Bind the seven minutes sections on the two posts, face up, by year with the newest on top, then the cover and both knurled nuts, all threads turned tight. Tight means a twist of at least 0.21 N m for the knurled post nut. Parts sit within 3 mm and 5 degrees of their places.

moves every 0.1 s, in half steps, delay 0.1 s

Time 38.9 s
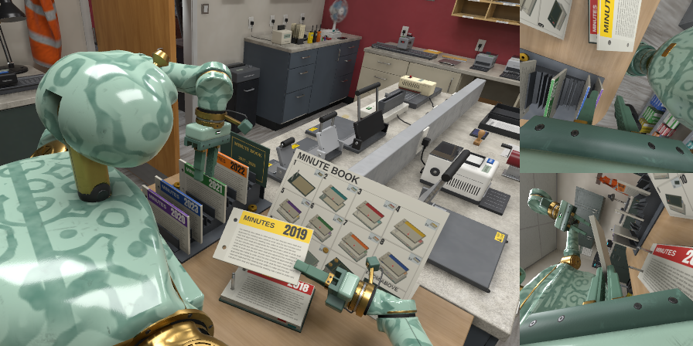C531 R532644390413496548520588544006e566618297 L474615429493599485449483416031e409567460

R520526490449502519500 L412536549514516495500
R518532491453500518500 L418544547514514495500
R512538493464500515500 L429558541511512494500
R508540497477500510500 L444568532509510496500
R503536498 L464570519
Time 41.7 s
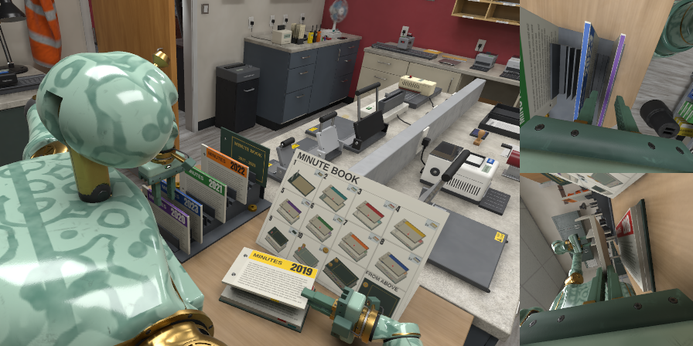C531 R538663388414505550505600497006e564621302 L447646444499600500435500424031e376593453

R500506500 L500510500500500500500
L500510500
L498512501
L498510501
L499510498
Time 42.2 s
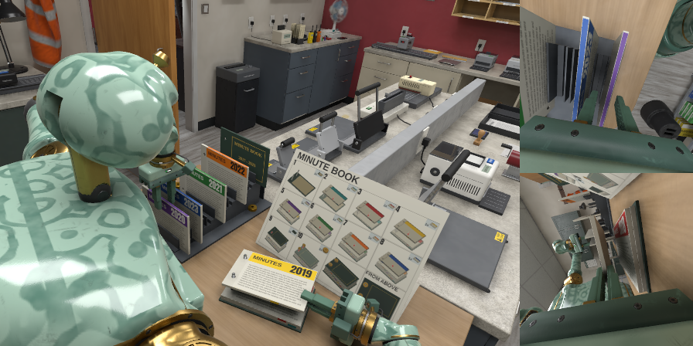C531 R538665388414505550504600497006e564622303 L447649444500600500435499424031e376593453

R499500498 L499508498
L499508498
L500504500
hold
hold
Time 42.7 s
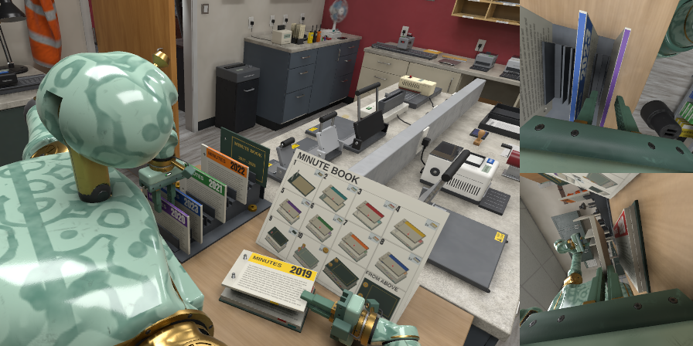C531 R537665388414505550505600497006e564622303 L447651444500600500435499424031e375594453

hold
R498498501500502500500
R497500500499502498500
R497504500498500494500
R497506500497500492500
R498506501497500492500
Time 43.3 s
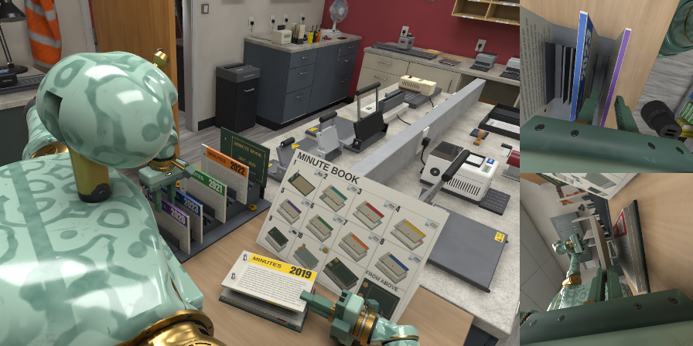C531 R537666388414508551507600496006e564621302 L447651444500600500435499424031e376594453

R497506500498500491500
R497504500498500491500
R497504500498500494510 L499500498500500500468
R497502500499500498508
hold
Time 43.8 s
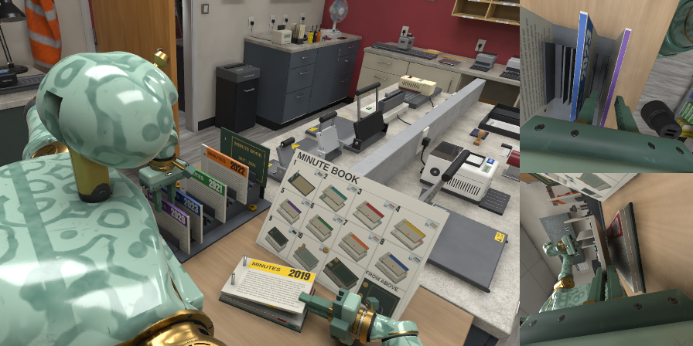C531 R537667388415516551514599493006e565619301 L447651444500600500435499424031e376594453

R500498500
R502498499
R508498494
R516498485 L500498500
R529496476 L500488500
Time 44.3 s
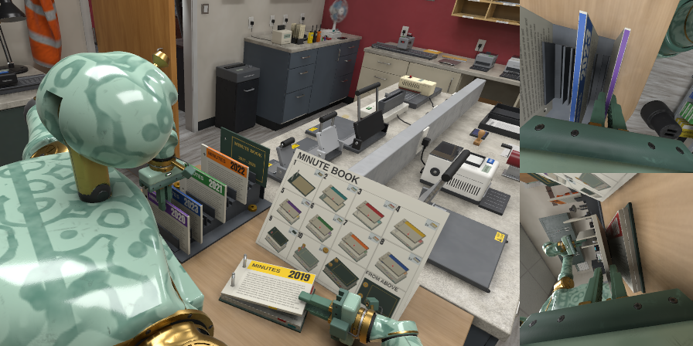C531 R537668388415516551514599493014e565620301 L447651444500600500435499424006e375594453

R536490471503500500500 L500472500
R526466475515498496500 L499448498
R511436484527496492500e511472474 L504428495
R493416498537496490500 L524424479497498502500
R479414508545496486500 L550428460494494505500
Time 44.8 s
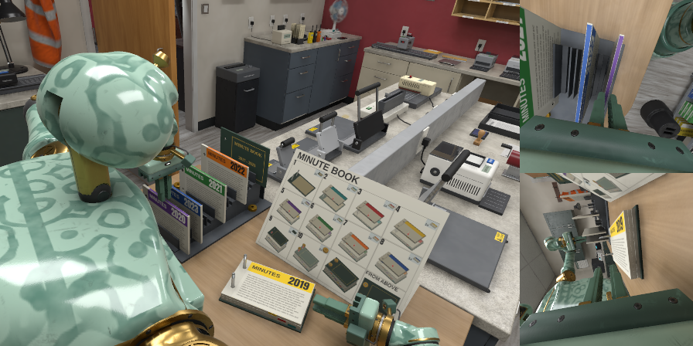C531 R544660382415513551517599503014e566616296 L448641444500600500435500424008e376592453

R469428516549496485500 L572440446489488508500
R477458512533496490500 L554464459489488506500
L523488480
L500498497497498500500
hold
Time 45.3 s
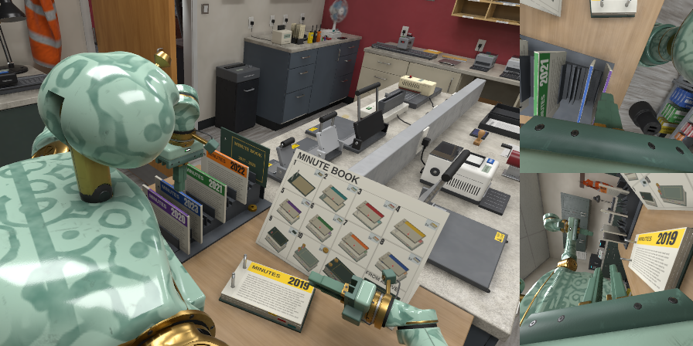C531 R539646385414505551525591533014e567614293 L460629435496600493441492420000e392579460

hold
R500498500502500499500 L502500499500500500532
R494492505509500498500
R486484508518498494526 L496500501
R474474515531496492500 L491502504502502499500
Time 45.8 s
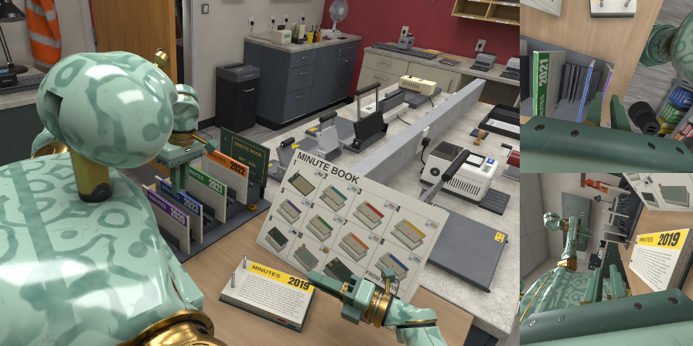C531 R539646385414504551525590535014e567614293 L460629435496600493441492420030e392579460

R464466522543496487500 L484506512503504498500
R456462525548496487500 L466514525505506496500
R455460527549496485500 L452522536506506495500
R456462525549496485500 L450534537508506497500
R457462523548496487504 L460542530508506497500
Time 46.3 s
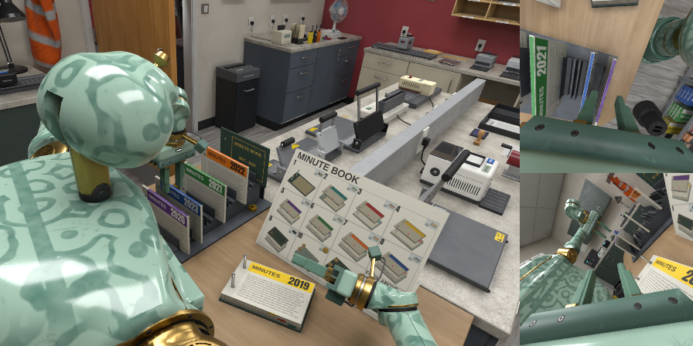C531 R529637391412495547532568566040e566618296 L453632440498600496438496422032e383585457

R463464520548496487500 L478538517
R469470518542498489500 L491526504503502500500
R483482510526498495500e496504518 L498514501
R494492502
R499498498502500499500
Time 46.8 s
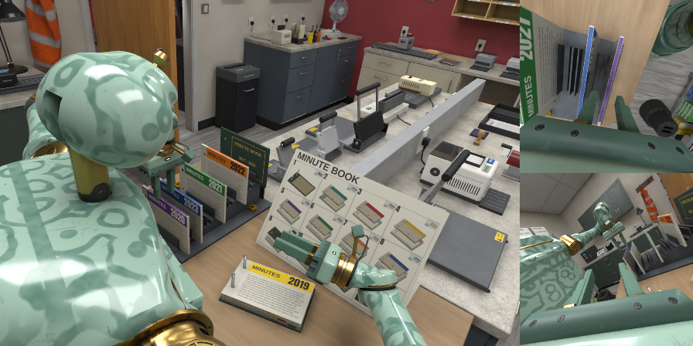C531 R520629396410487541534535587044e564622302 L447640444499600499435499424032e376592453

hold
hold
R494498502498500501496 L499508498
R491498504 L499520498
L499534498
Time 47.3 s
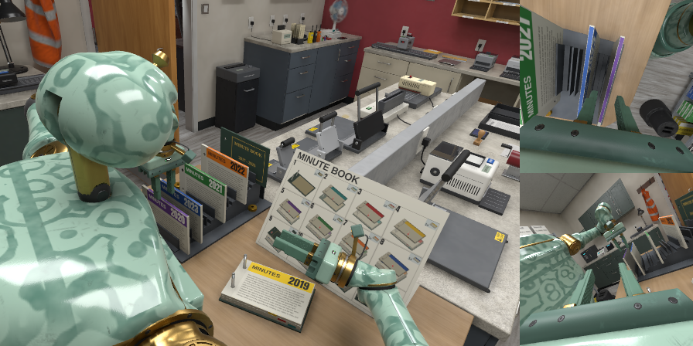C531 R520629396410487541534535587044e564621302 L448641444499600500435499424032e376592453

L499544498
L499538498
L499526498
L499514498
hold
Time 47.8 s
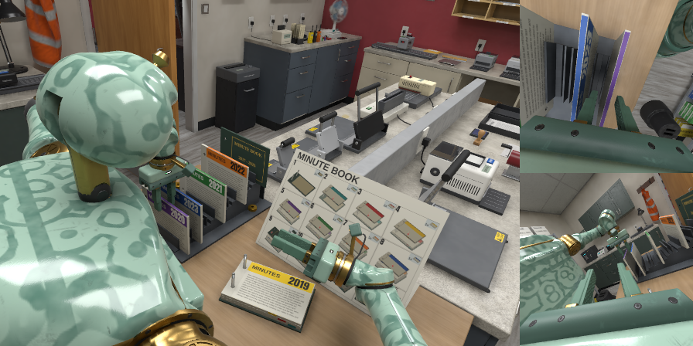C531 R519629396410487541534535587040e564621302 L447650444499600500435499424032e376593453

hold
L500498500499500498468
hold
hold
hold
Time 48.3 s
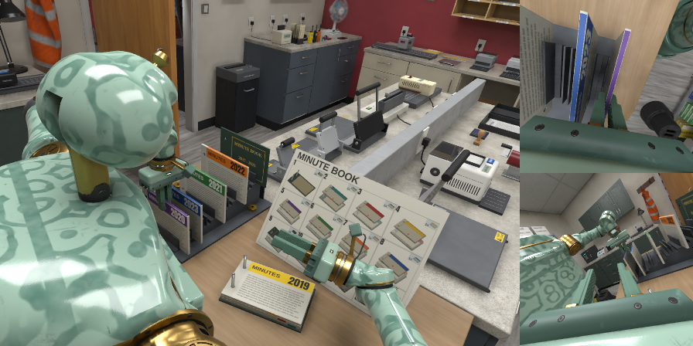C531 R519629396410487541534535587040e564621302 L447651444500600499435499424006e375594453

L499498498
L499488498
L500472500
R499498498 L500448500
L505426496
L526422478500498503500
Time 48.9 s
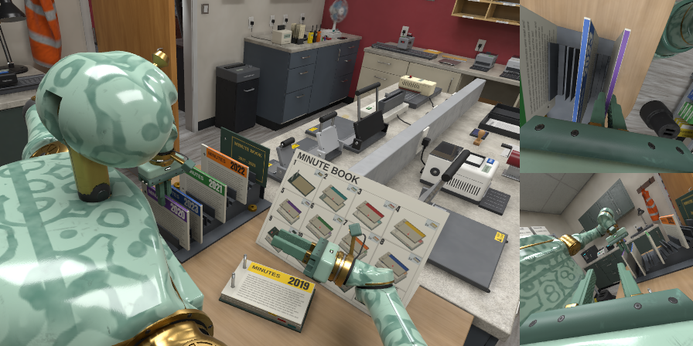C531 R519629396410487541534535587040e564621302 L447645444500600499436499424006e375593453

L551428459496494505500e574436535
L572440446489488508500e598420537
L581448439483482510500e613428530
L585452433480478510500e616440521
L587452432480478510500
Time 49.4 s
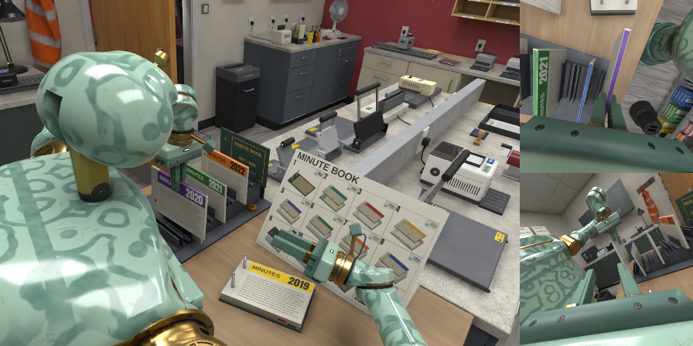C531 R519629396410486541534535587040e564621302 L461628434495600492442491419006e395578460

L588452434480478510500
L586454435480478510500
L589458435483480510500
L591466439486484508500
L589476448491490504500
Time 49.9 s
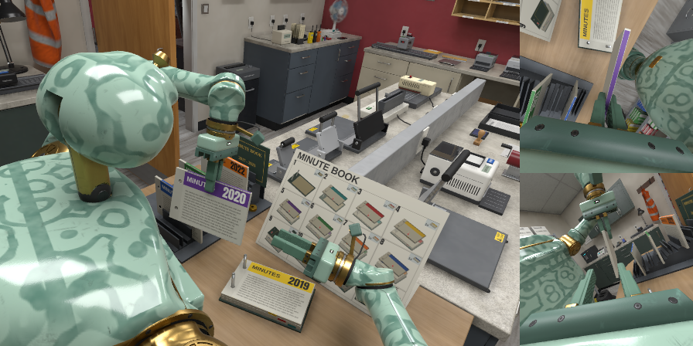C531 R519629396410487541534535587040e564621302 L484616417488596474460471413006e424568461

L579486458494494502500
L557494472
L535500484
L517500492
hold
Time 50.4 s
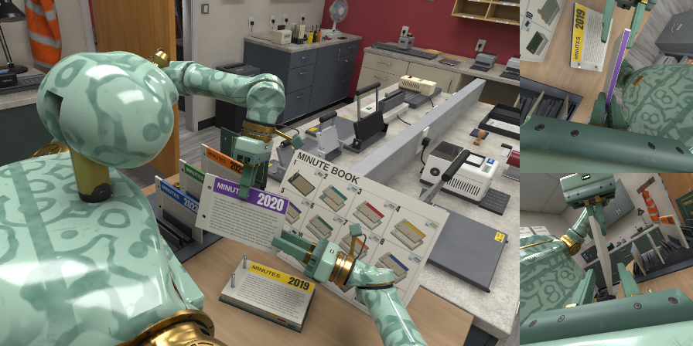C531 R519629396410486541534535587040e564621302 L501613408486594469466466413006e443566456

hold
R500500500500500500460
hold
hold
R497498500
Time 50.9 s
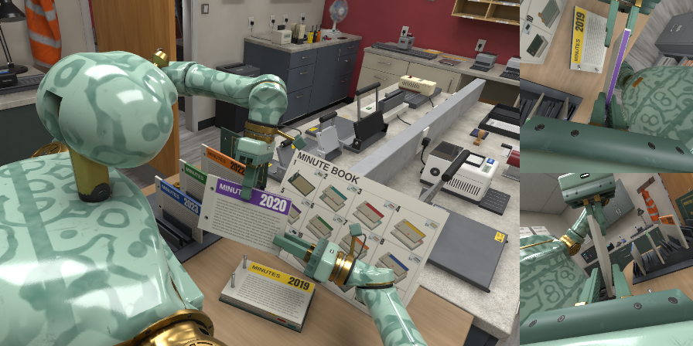C531 R519629396410486541534535587008e564621303 L502613408487594469466466412006e444566456

hold
R497498500500500500500
hold
hold
L500500500499500498525
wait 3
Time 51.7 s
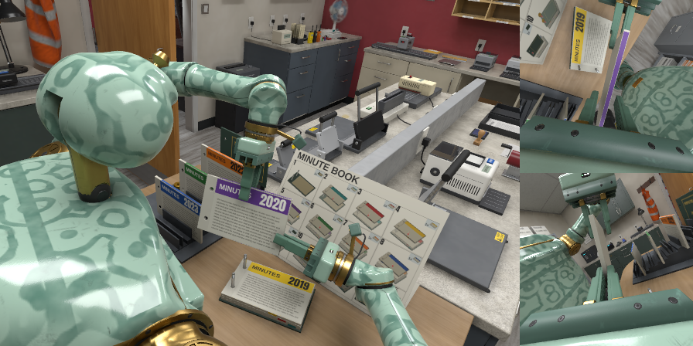C531 R519629396410487541534535587006e564621303 L502613408487594468466466413031e443566456

R505502496 L500494500
R511508492 L501486504e498484494
R519516486495500504500 L500472513e494476492
R529526478485500506500 L499456526502502499500e488476494
R532532479473502510500 L488460547506506498500
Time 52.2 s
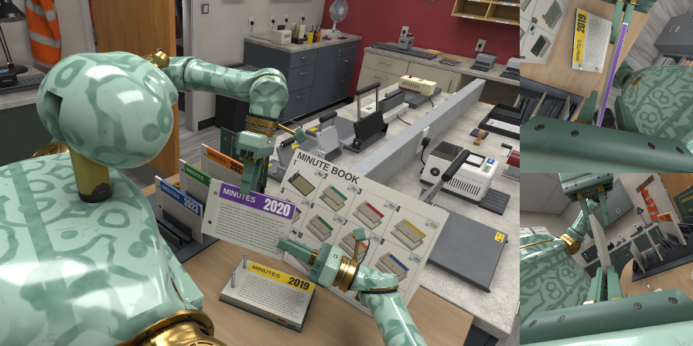C531 R522632394410487541534538586006e564622302 L502609410487594468465466413031e443563455

R526530485459502516500 L469480571509510496500
R520528493452500519500 L452504586512512493500
R518526494449500519500 L444516592514514492500
R520526493448502521500 L444522592514516492500
R521526492448502521500 L447524590514516492500
